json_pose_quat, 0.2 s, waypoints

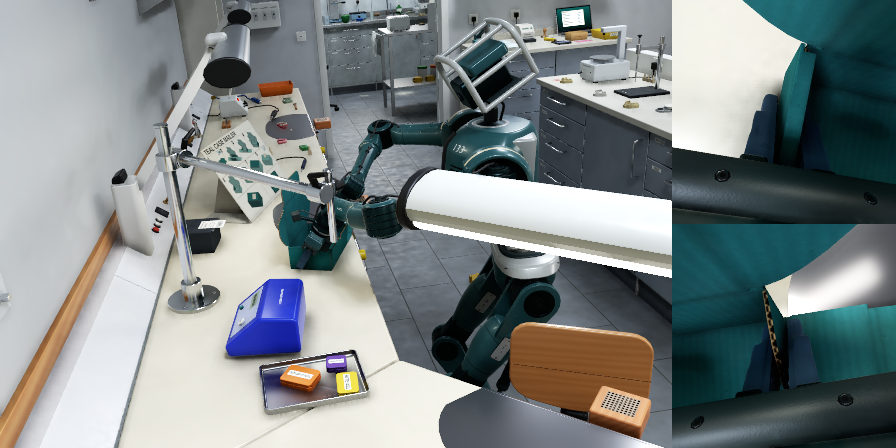R 553 -102 898, 62 -8 -78, -12 -99 0, 8. L 576 78 896, 54 -10 -84, -19 -98 0, 13. Base. Camera 299 1735 1715, 9 -92 -39, -99 -7 -8
{"right": {"position": [0.553, -0.102, 0.898], "rotation": [0.020, 0.941, -0.059, 0.333], "gripper": 0.008}, "left": {"position": [0.576, 0.078, 0.896], "rotation": [0.026, 0.954, -0.091, 0.283], "gripper": 0.013}, "base": [0.000, 0.000, 0.000]}

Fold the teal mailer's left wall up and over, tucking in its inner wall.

{"right": {"position": [0.550, -0.093, 0.917], "rotation": [0.019, 0.940, -0.060, 0.335], "gripper": 0.016}, "left": {"position": [0.576, 0.078, 0.877], "rotation": [0.021, 0.954, -0.084, 0.288], "gripper": 0.016}}
